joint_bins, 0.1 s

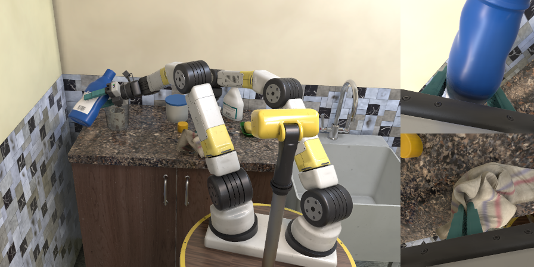R joints -44 48 6 66 3 67 48, 497 360 74, -11 23 -97, -1 -97 -23, 4. L joints 34 28 -15 88 -89 51 -125, 420 810 195, -21 92 -33, 54 -17 -82, 61. Camera -1008 35 947, 85 18 -49, 23 -97 4

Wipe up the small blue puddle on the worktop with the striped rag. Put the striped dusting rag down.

128 130 128 132 128 122 127 3 126 133 124 129 119 132 127 124
